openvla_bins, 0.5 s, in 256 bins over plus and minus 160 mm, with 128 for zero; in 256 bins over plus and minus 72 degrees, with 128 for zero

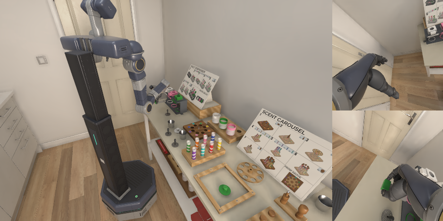R -91 -81 1482, -13 88 46, -36 -47 81, 17, tips 15 25 124, 14 69 125, 7 45 63, -10 42 56, -22 41 51. L -480 -466 1482, 4 86 51, -60 43 -68, 96, tips 15 12 123, 21 -106 124, 4 -106 125, -13 -107 122, -28 -104 102. Base. Camera 803, -4 -86 -51

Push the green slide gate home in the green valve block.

180 120 93 128 126 126 6 128 128 128 128 128 128 128 128 128 128 128 128 128 128 128 128 128 128 128 128 128 255 128 128 128 128 128 128 128 128 128 128 128 128 128 128 128 128 128 128
